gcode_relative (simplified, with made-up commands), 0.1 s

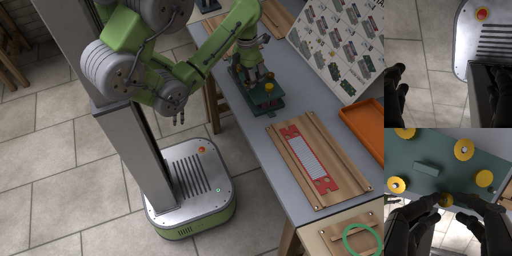R 310 -103 896, 0 -1 -100, 35 -94 1, 20, tips 19 -17 146, 18 18 147, -18 20 146, -18 -20 146. L 66 215 526, -24 12 -96, -2 -99 -12, 126, tips 18 74 147, 18 -74 147, -18 -74 147, -18 74 147. Base. Camera 21 -769 1601, 7 62 -78, 94 -30 -15

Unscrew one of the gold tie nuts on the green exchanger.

T1 G91 G1 X2.1 Y1.5 Z0.3 A0.1 B-0.2 C-12.1 S14.5
T1 M100 (index) 0.0 -1.5 0.1
T1 M100 (middle) 0.0 -1.1 0.0
T1 M100 (ring) 0.0 1.1 0.0
